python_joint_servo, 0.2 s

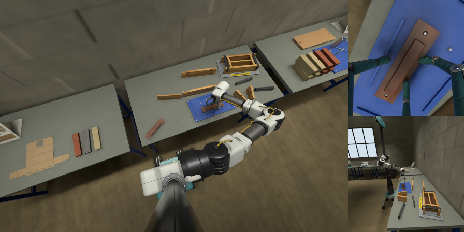R joints 53 77 -82 104 73 -66 27, 444 -502 27, 0 -2 -100, 100 7 0, 65, tips 0 -43 201, 33 20 203, -30 19 202. Torso joints 518. Base. Camera 27 -26 1155, 35 -10 -93, -28 -96 0
arm.servo_j([0.920, 1.339, -1.425, 1.818, 1.271, -1.147, 0.472])
arm.gripper.move(0.065)
arm.move_thumb(0.000, -0.043, 0.201)
arm.move_index(0.033, 0.020, 0.203)
arm.move_middle(-0.030, 0.019, 0.202)
torso.move(0.518)
base.move(0.000, 0.000, 0.000)

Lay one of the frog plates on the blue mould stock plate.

arm.servo_j([0.960, 1.372, -1.393, 1.907, 1.284, -1.232, 0.497])
arm.gripper.move(0.061)
arm.move_thumb(0.000, -0.037, 0.200)
arm.move_index(0.031, 0.017, 0.197)
arm.move_middle(-0.033, 0.018, 0.200)
